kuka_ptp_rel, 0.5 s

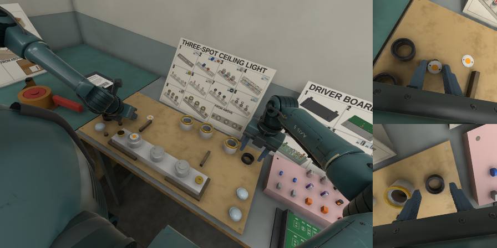R joints 90 42 -100 77 -88 80 -138, 548 -270 48, 0 0 -100, -14 -99 0, 57. L joints 98 48 -127 125 -147 68 -71, 465 217 18, 62 11 -78, 18 -98 0, 32. Torso joints 304. Base. Camera 87 -194 512, 66 28 -70, 49 -86 13

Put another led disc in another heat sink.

R: PTP_REL {A1 0.01, A2 0.05, A3 0.00, A4 0.06, A5 0.00, A6 -0.02, A7 0.01}
L: PTP_REL {A1 2.25, A2 0.14, A3 1.22, A4 1.42, A5 4.07, A6 0.83, A7 -1.50}
L: GRIP(1.1)
